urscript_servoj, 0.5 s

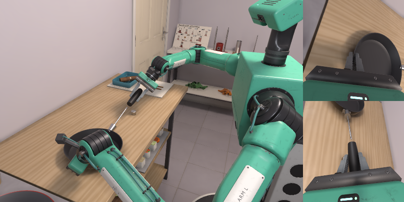R joints 81 52 -83 118 -111 50 -26, 603 -111 97, 47 53 -70, 84 -3 54, 30. L joints 35 48 -24 102 61 -71 -156, 684 328 30, 58 -34 -74, -16 -94 30, 6. Torso joints 566. Base. Camera 313 868 588, 18 -88 -45, -97 -23 5
servoj([1.4214, 0.9005, -1.4492, 2.0597, -1.9391, 0.8698, -0.4620]) # right
rq_move(185) # right
servoj([0.6178, 0.8306, -0.4197, 1.7768, 1.0580, -1.2365, -2.7236]) # left
rq_move(241) # left
set_torso([0.566])
set_base([0.000, 0.000, 0.0000])

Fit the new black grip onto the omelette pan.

servoj([1.4217, 0.8853, -1.4524, 2.0477, -1.9235, 0.8698, -0.4945]) # right
rq_move(255) # right
servoj([0.6190, 0.8300, -0.4193, 1.7743, 1.0616, -1.2398, -2.7218]) # left
rq_move(255) # left
set_base([0.000, 0.000, 0.0004])
